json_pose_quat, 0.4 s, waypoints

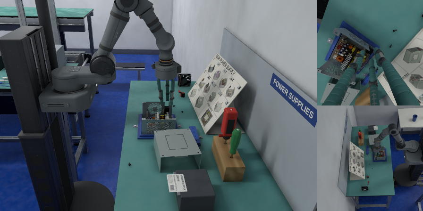R 507 43 102, 7 6 -100, 20 98 7, 36. Base. Camera 400 -1067 688, 5 87 -48, 100 -4 3
{"arm": {"position": [0.507, 0.043, 0.102], "rotation": [0.031, 0.100, 0.994, 0.032], "gripper": 0.036}, "base": [0.000, 0.000, 0.000]}

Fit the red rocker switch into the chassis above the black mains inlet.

{"arm": {"position": [0.537, 0.110, 0.119], "rotation": [0.024, -0.104, 0.994, 0.020], "gripper": 0.045}}
